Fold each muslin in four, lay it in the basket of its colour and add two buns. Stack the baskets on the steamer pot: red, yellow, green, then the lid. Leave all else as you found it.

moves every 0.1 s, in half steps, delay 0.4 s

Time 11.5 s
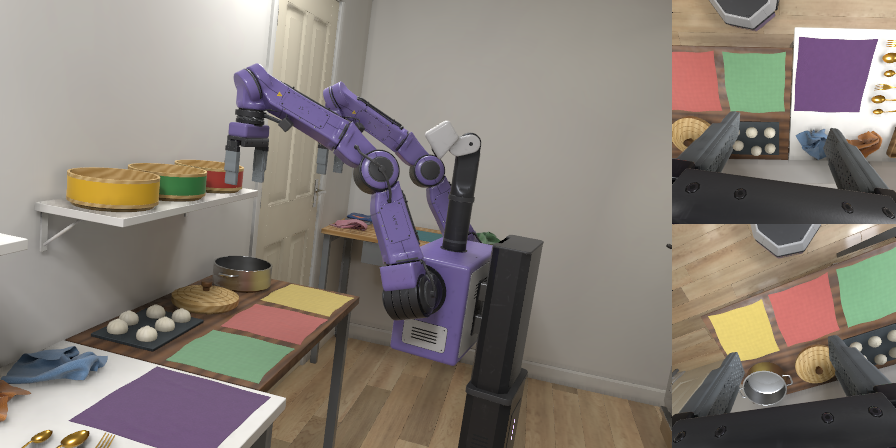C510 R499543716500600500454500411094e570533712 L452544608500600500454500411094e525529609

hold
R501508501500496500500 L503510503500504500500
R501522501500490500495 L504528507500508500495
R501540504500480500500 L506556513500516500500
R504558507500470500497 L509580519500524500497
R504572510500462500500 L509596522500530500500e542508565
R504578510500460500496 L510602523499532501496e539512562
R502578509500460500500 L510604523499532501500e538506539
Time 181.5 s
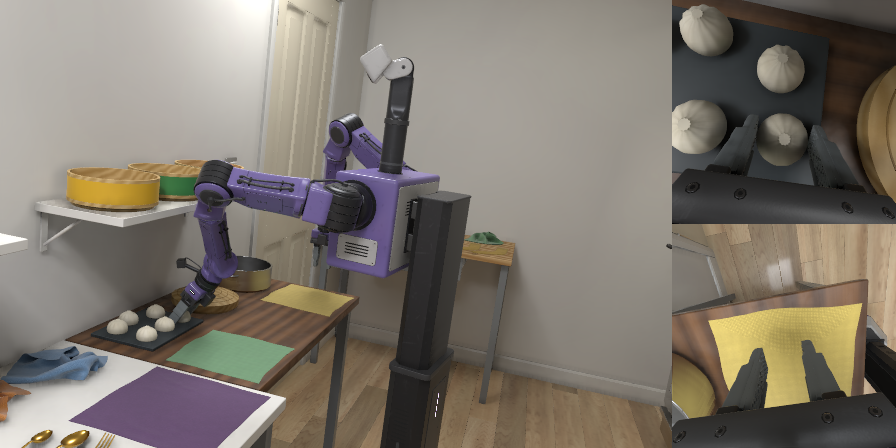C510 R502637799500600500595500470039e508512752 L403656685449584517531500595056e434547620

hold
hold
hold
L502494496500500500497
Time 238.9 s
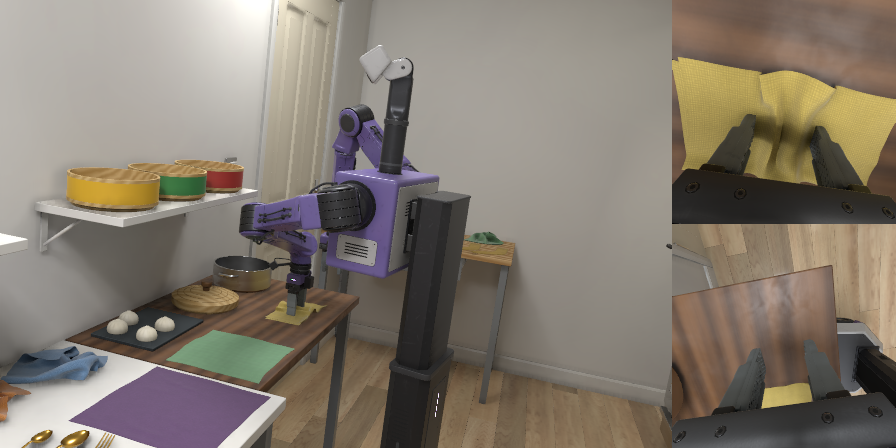C510 R511637786503600509595500470044e515504751 L484660737500600500534500594062e455575664

hold
hold
hold
L500496500500500500497
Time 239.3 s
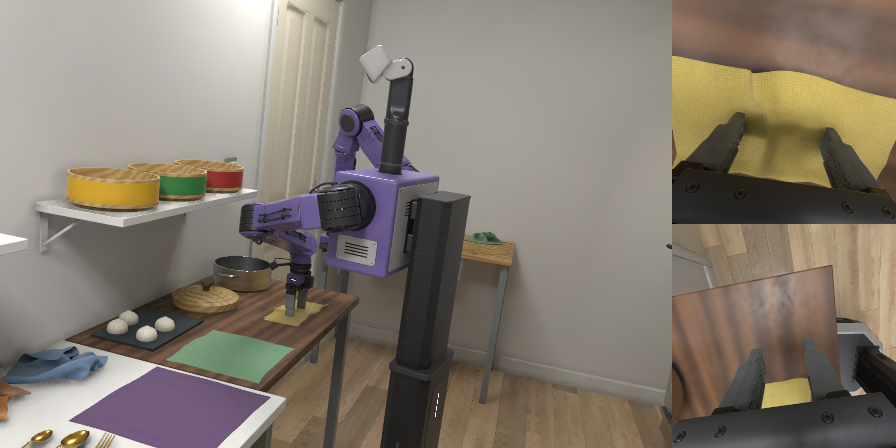C510 R511637786502600509595500470044e515503751 L484660737500600500534500594084e455575664

L501488501500500500490
L500482503500500500490
L500478500500500500478
L500484500
L500490500500500500464
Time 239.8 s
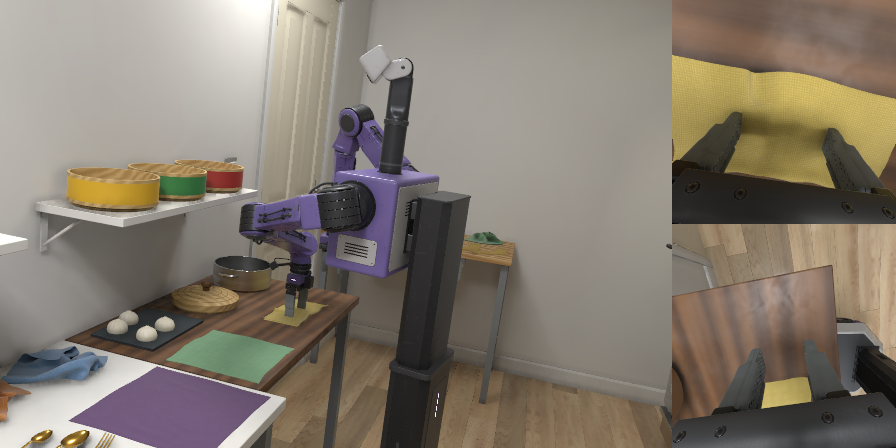C510 R511637786503600509595500470044e515504751 L484660737500600500534500594090e455575664

L500498500
L500502500
L500508500
L500514500
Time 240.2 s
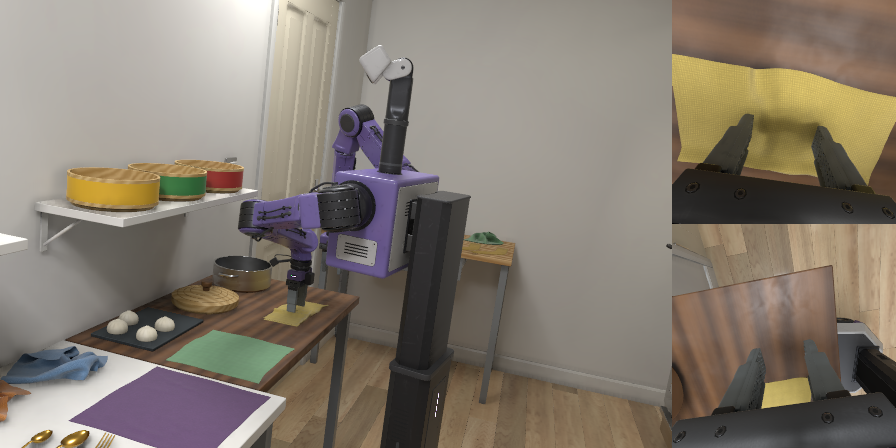C510 R511637786503600509595500470044e515503751 L484657737500600500534500594058e454573664

L500516500
L500516500
L500514500
L500512500
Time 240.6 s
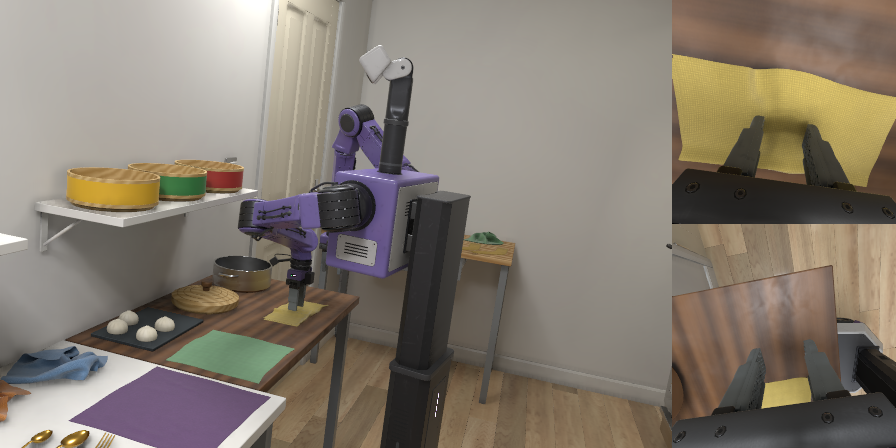C510 R511637786503600509595500470044e515503751 L484657737500600500534500594044e454573664

hold
hold
hold
L499504499500500500490
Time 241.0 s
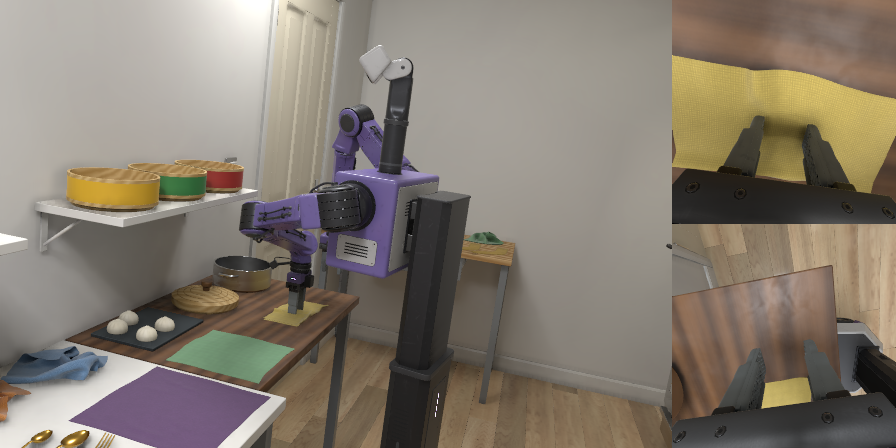C510 R511637786503600509595500470044e515503751 L484660737500600500534500594044e455574664

L499504499500500500490
hold
hold
L500504500500500500492
Le500510494
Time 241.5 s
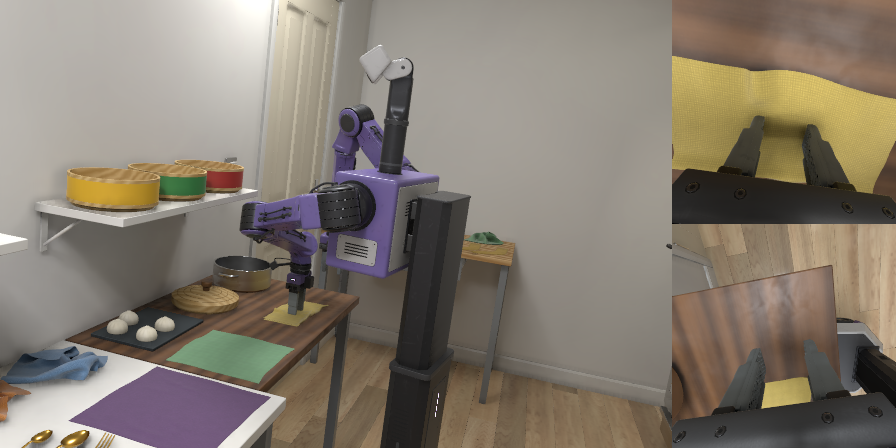C510 R511637786503600509595500470044e515503751 L484660737500600500534500594037e455575664

hold
hold
hold
hold
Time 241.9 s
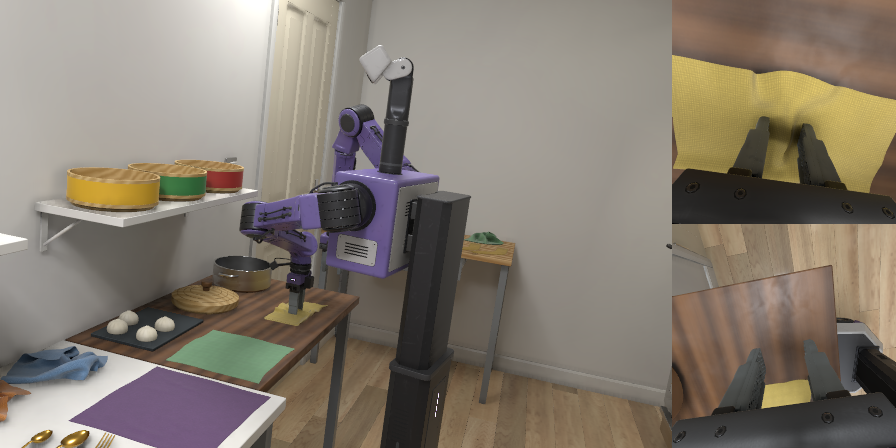C510 R511637786502600509595500470044e515504751 L484660737500600500534500594026e455575664

L499504499500500500492
hold
hold
hold
L500504500500500500492
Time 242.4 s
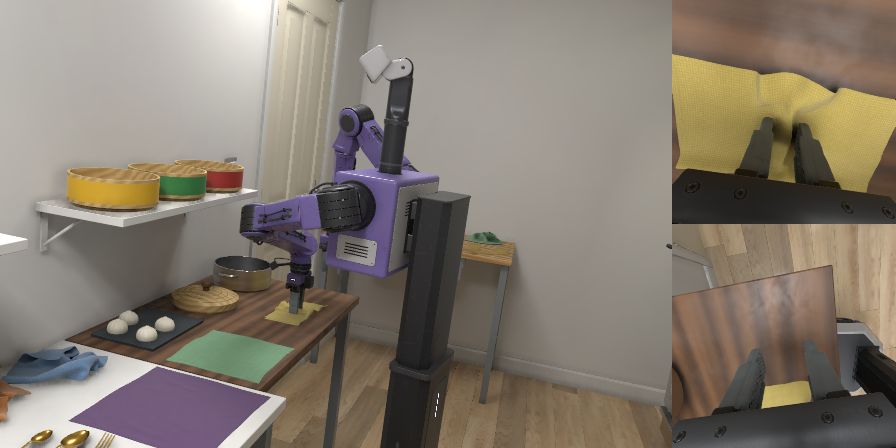C510 R511637786502600509595500470044e515503751 L484660737500600500534500594026e455576664

hold
hold
hold
hold
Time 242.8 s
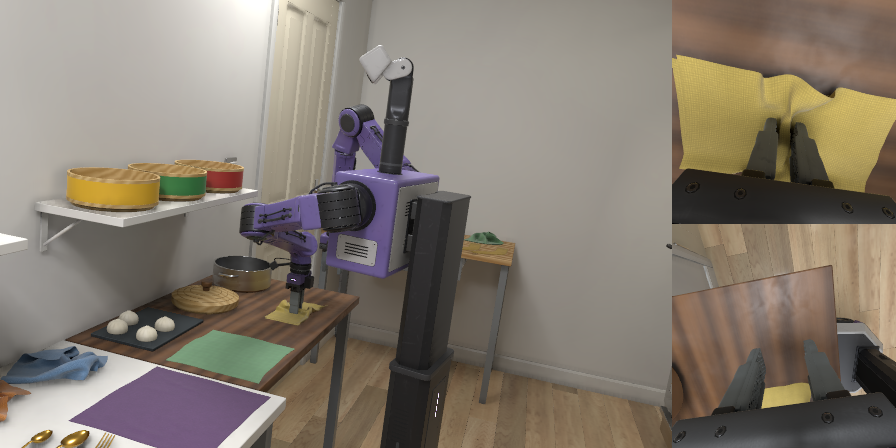C510 R511637786502600509595500470044e515503751 L484660737500600500534500594019e455576664

hold
L500498500500500500504
L500492500500500500520
L500486500
L500484500500500500520
L500486500
hold
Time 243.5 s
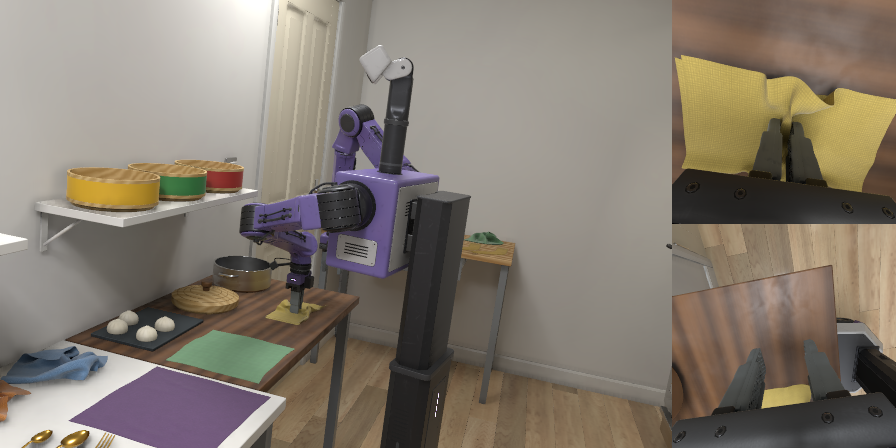C510 R511637786503600509595500470044e515504751 L484660737500600500534500594011e455576664

L500500500
L500508500
L500512500
L500514500
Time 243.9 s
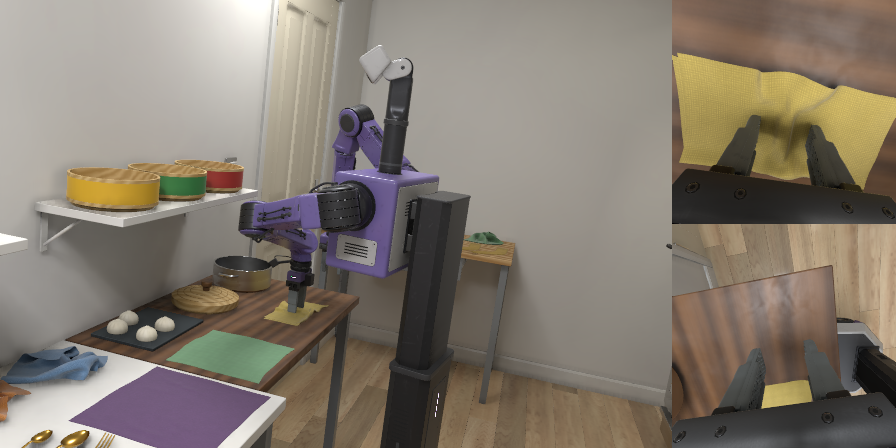C510 R511637786503600509595500470044e515503751 L484658737500600500534500594052e454574664

L501514499
L500512497
hold
L499504499
